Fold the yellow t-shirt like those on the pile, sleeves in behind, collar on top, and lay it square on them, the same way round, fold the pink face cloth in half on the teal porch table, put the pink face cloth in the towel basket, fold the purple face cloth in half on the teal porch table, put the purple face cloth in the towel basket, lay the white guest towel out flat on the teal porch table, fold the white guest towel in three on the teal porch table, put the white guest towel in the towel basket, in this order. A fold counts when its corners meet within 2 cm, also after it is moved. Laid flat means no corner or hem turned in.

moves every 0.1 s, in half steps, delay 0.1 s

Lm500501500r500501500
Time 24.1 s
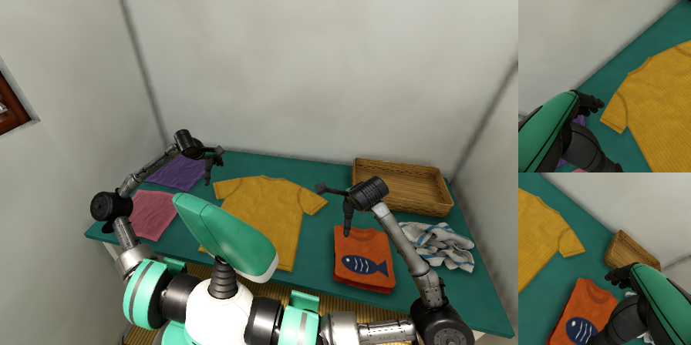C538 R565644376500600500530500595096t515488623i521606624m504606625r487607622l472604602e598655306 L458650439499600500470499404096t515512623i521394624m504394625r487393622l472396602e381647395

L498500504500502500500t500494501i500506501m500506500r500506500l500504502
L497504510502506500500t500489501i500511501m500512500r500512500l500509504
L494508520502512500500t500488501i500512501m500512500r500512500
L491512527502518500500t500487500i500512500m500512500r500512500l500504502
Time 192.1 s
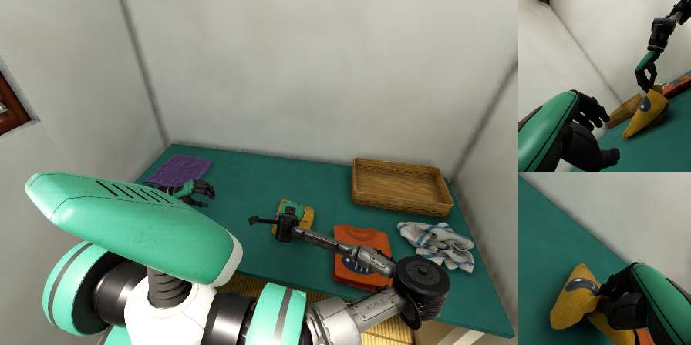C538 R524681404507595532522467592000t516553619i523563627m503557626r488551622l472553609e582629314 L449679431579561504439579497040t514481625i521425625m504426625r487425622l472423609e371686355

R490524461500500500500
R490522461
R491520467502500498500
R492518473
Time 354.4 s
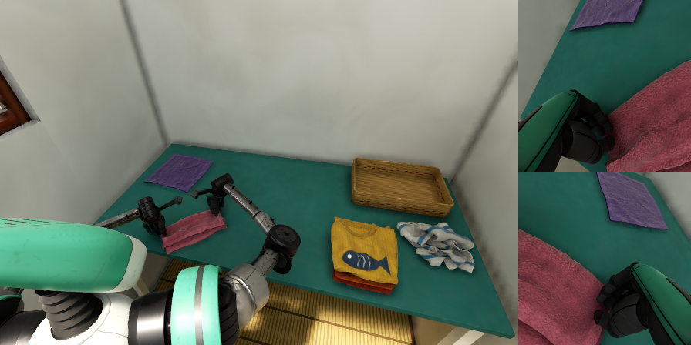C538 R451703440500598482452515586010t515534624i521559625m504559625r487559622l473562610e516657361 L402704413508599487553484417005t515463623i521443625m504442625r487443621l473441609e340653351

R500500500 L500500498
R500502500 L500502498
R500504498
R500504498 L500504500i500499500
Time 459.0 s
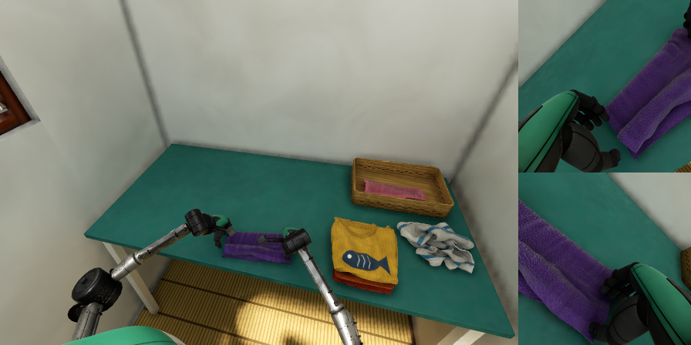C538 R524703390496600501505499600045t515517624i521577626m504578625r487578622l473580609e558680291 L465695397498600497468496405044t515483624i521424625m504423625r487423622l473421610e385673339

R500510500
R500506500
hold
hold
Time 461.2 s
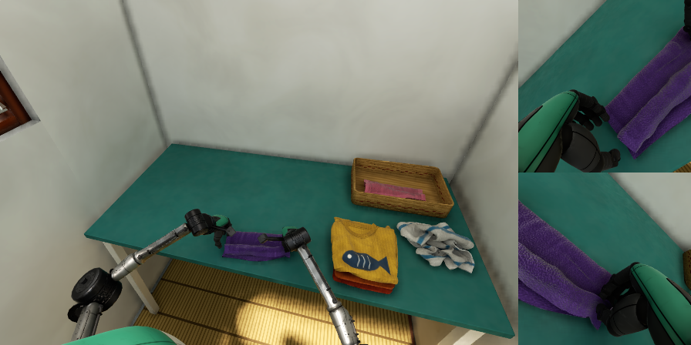C538 R524704393497600500505500600002t516544620i521561625m504561624r488559622l472560609e556679292 L465695397498600497468496405044t515483624i521424625m504423625r487423622l473421610e385673339

Rt502517492
Rt502518491i499484494m500492497r500498500l500498500
Rt502519491r500498500l500498500
hold
R500500500i499483494
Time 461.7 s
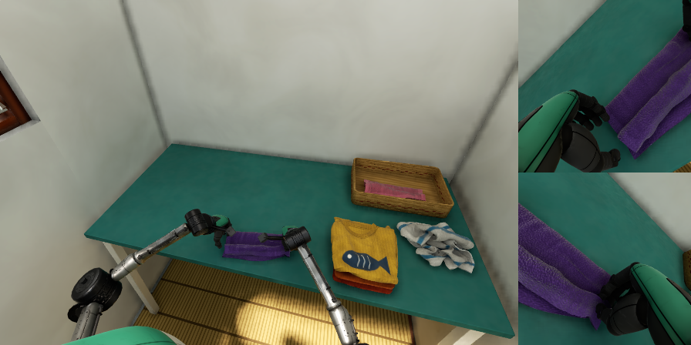C538 R524704393497600500505500600001t516544621i520560625m504559625r488555622l472557609e555679293 L465695397498600497468496405044t515483624i521424625m504423625r487423622l473421610e385673339

Rt502519491m500492498r500499500l500499500
hold
Rt502520490m501492497r500499500l500499500
Rt502521490i500482493r500498500l500499500
Rm501492496
hold
Rl500499500
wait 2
R500496500
R500494502
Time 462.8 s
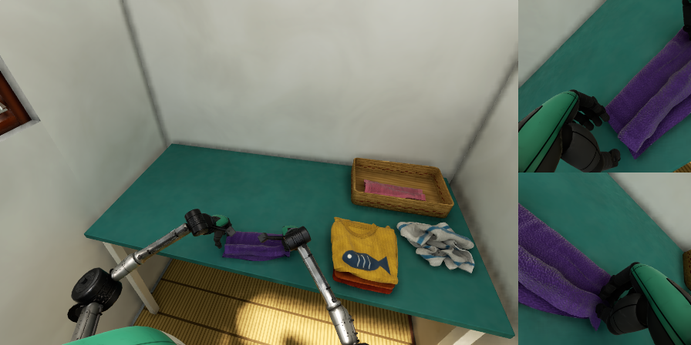C538 R524704393497600500505500600000t516544621i520560626m504559625r488553622l472555609e555679293 L465695397498600497468496405044t515483624i521424625m504423625r487423622l473421610e385673339

R500490504
R500486504
R500484504t502521490
R500482504
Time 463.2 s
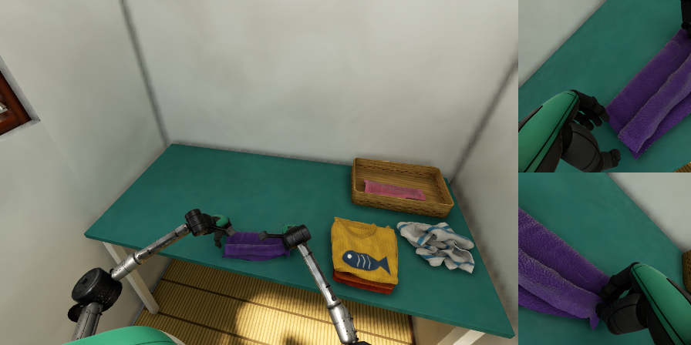C538 R524702394497600500505500600000t516544621i520560626m504559625r488553622l472555609e554678294 L465695397498600497468496405044t515483624i521424625m504423625r487423622l473421610e385673339

R501482506
R502484504
R500490502
R500492502t502522489m500491496
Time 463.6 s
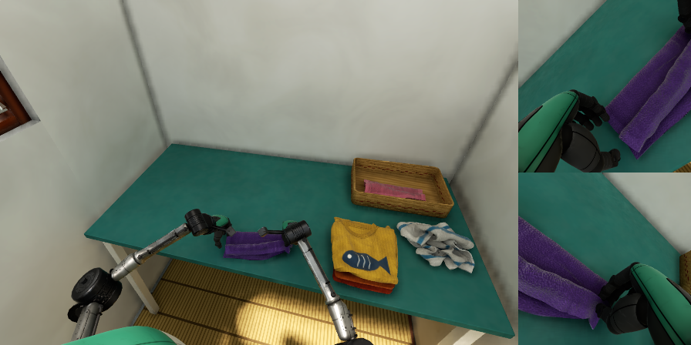C538 R524699395497600500505500600000t517544622i520560626m504559625r488553622l472555609e554676295 L465695397498600497468496405044t515483624i521424625m504423625r487423622l473421610e385673339

hold
Ri499481493
Rr500499500
Rl500499500
hold
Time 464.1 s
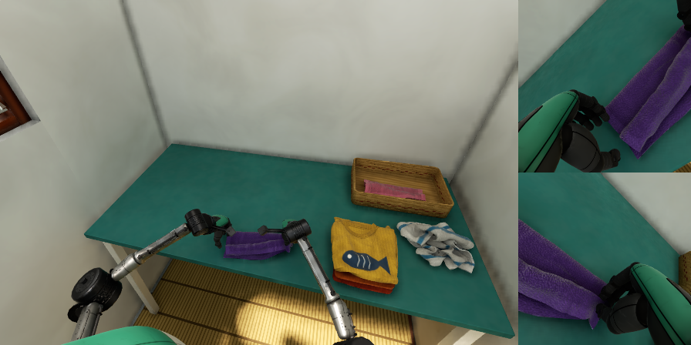C538 R524698395497600500505500600000t516544622i519560626m503558625r488552622l472554609e553676295 L465695397498600497468496405044t515483624i521424625m504423625r487423622l473421610e385673339

Lt500501500i500499500m500499500r500499500l500499500
L502498496t500507500i500493500m500494500r500493500l500494500
L503498492502500498500t500512500i500488500m500488500r500488500l500491500
L505500486t500516500i500484500m500484500r500484500l501488498
L508500483504498498500t500515500i500486500m500486500r500486500l501490497
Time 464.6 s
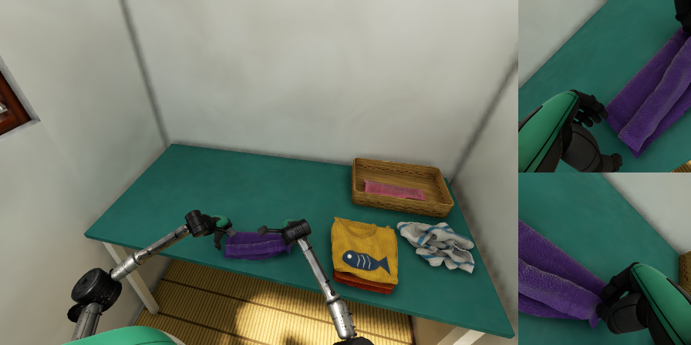C538 R524698395497600500505500600000t516544622i519560626m503558625r488552622l472554609e553676295 L466695395499600498468498405067t515494624i521412625m504412625r487411622l473411609e385674339

L512500479l500491496
L512500475504498498500l499494498
L512500473506498499500l499497499
L513500471506498499500l500500501
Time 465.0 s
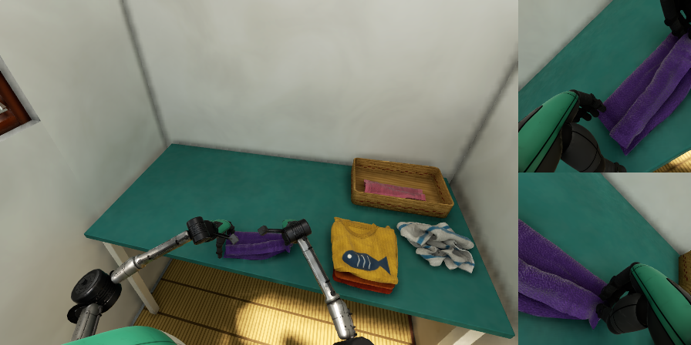C538 R524698395497600500505500600000t516544622i519560626m503558625r488552622l472554609e553676295 L469695391500600502470502405085t515504624i521403625m504404625r487403622l472402606e384675339

L515502471504500498500l500501500
L515502471504500498500l500499500
L515502471506498499500l500498499
L514502473506498499500
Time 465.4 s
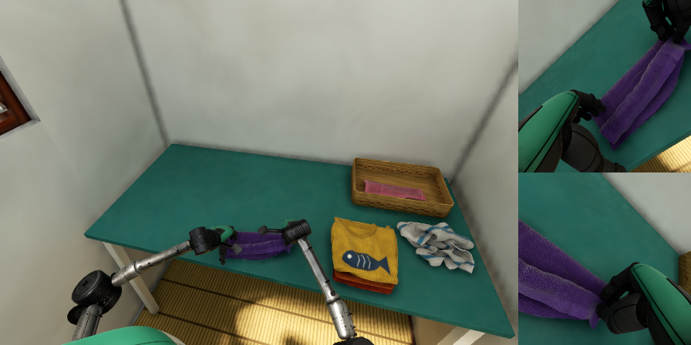C538 R524698395497600500505500600000t516544622i519560626m503558625r488552622l472554609e553676295 L472696385501600506471506405085t515504624i521403625m504404625r487403622l472403606e385676338

L514502473506498499500
L516502473506498499500
L516502473506498497500
L516504473506498497500
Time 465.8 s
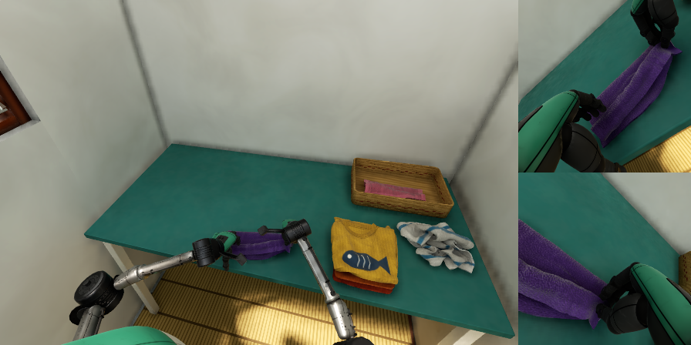C538 R524698395497600500505500600000t516544622i519560626m503558625r488552622l472554609e553676295 L476697379503599511473512405085t515504624i521403625m504404625r487403622l473402606e386677338

L516506473508498499500
L518506476508498499500
L520506478508498497500
L524508480510498497500i500499500m500499500r500499500l500499500e514502503
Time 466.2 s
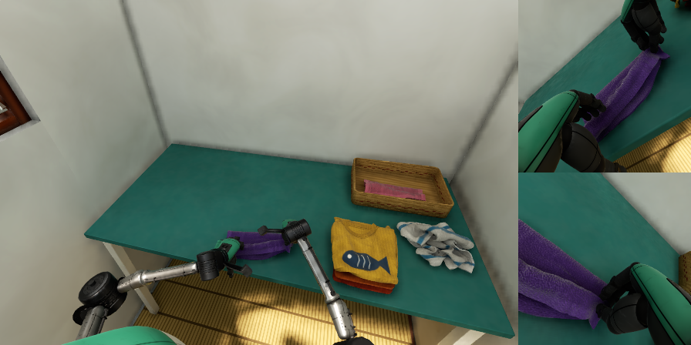C538 R524698395497600500505500600000t516544622i519560626m503558625r488552622l472554609e553676295 L480698374504598517474517405085t515504624i521403625m504404625r487403622l473402606e388679339

L524508484510496497500t500506500i500494500m500493500r500493500l499495498
L525510486510496497500t500507499m500492500r500493500l500495497
L525514488510496497500i500495499l500496498
L525516490510496497500
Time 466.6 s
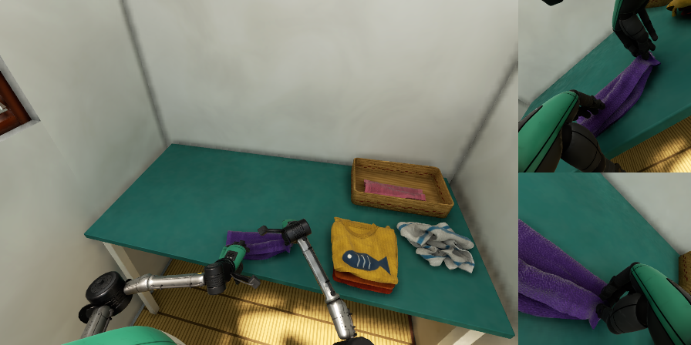C538 R524698395497600500505500600000t516544622i519560626m503558625r488552622l472554609e553676295 L485700372506597525477526406096t515510623i521397625m504396625r487396622l472397603e393680339

L523516492510496497500
L523518492510496497500
L523520492512496497500i500497499
L521520494512496497500
